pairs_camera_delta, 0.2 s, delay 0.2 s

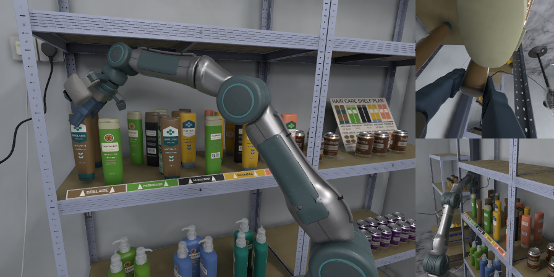R -408 -54 710, -69 70 19, -5 21 -98, 39. Base. Camera 1333, 1 -98 -22

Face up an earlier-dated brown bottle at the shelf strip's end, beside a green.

position x=+17 y=+11 z=-48 rotation rx=+0.1 ry=-15.6 rz=-3.4 grip=-10 | base forward=+0 left=+0 turn_left=+0.0
